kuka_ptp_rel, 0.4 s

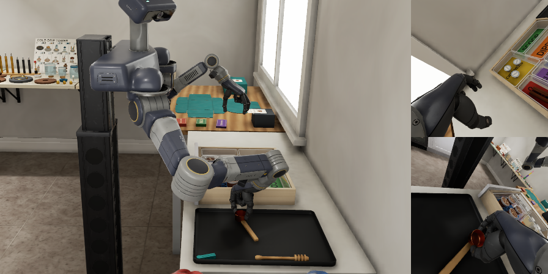R joints 58 67 -97 88 104 -87 -98, 373 -199 809, 0 0 -100, -61 79 0, 22, tips 15 21 124, 15 73 125, 6 43 74, -10 40 66, -21 39 59. L joints 93 62 -58 106 77 -90 -15, 397 420 982, 0 0 -100, -97 26 0, 70, tips 15 -4 124, 24 -89 126, 6 -89 125, -10 -40 66, -21 -39 60. Torso joints 541. Base. Camera 211 -1525 1531, 3 94 -33, 100 -2 2

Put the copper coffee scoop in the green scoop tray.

R: GRIP(4.9)
R: SET_thumb({thumb_x 1.3, thumb_y 10.5, thumb_z -2.7})
R: SET_index({index_x 1.7, index_y -11.5, index_z -2.9})
R: SET_middle({middle_x 0.0, middle_y 0.1, middle_z -3.8})
R: SET_ring({ring_x 0.1, ring_y -0.1, ring_z -3.8})
R: SET_little({little_x 0.8, little_y 0.5, little_z -2.8})
L: GRIP(70.6)
